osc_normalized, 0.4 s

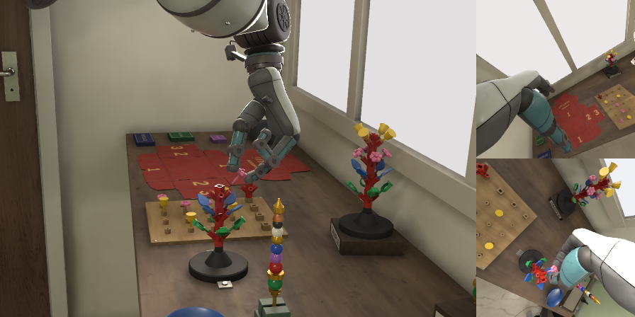R 726 -250 172, -58 -31 -75, 81 -10 -58, 5, tips 22 39 153, 24 74 154, 9 56 79. L 611 251 537, 0 0 -100, -100 0 0, 119, tips 22 14 152, 30 -130 154, 6 -130 154. Camera 481 -1182 463, 23 93 -27, 97 -24 2

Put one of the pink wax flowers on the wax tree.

[-0.009, -0.024, -0.021, 0.005, 0.025, 0.034, 1.00, 0.000, 0.000, 0.000, 0.000, 0.000, 0.000, 0.000, 0.000, 0.000, 0.000, 0.000, 0.000, 0.000, 0.000, 0.000, -1.00, 0.000, 0.000, 0.000, 0.000, 0.000, 0.000, 0.000, 0.000, 0.000]
